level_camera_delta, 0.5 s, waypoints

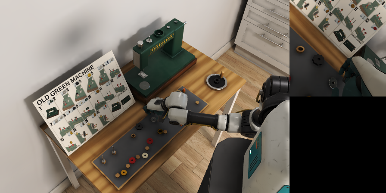R 48 1192 783, 0 100 0, -82 0 57, 20, tips 17 22 107, 17 71 108, 6 43 75, -10 40 66, -21 39 59. Base. Camera 1222, 0 80 61, 100 0 0

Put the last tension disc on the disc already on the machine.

R499523501500499500501t500500499i500500500m500500500r500500500l500500500 B500500500
